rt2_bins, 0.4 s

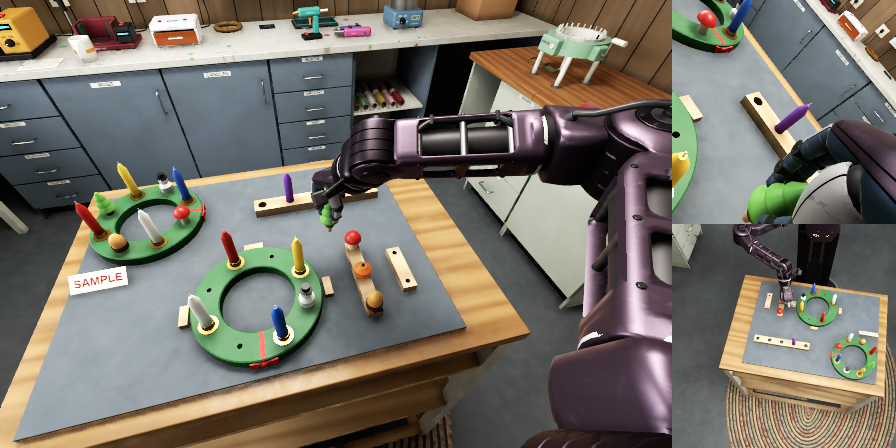R 511 -152 1010, -1 -1 -100, 98 21 -1, 18, tips 13 24 104, 20 53 105, 6 55 106, -8 34 48, -18 34 44. Base. Head -20 46. Camera 127 -30 1401, 65 -23 -72, -33 -94 0

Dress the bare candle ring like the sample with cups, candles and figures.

0 146 195 127 128 127 134 245 128 128 128 128 128 128 128 128 128 128 129 127 128 129 127 128 128 128 128 128
